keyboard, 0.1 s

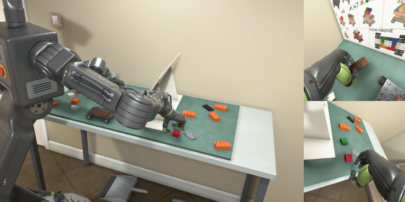R 112 636 952, -4 100 1, 84 3 54, 11, tips 18 29 106, 18 65 108, 6 44 74, -10 40 66, -21 39 59. L -159 618 1243, 0 100 0, -72 0 -70, 8, tips 17 -31 107, 18 -63 108, 6 -45 63, -10 -43 57, -22 -41 51. Base. Camera 693, 2 45 89, 100 -4 0

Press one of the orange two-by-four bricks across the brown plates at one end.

R> d24 s2 e4 L> a4 r1 s13 x8
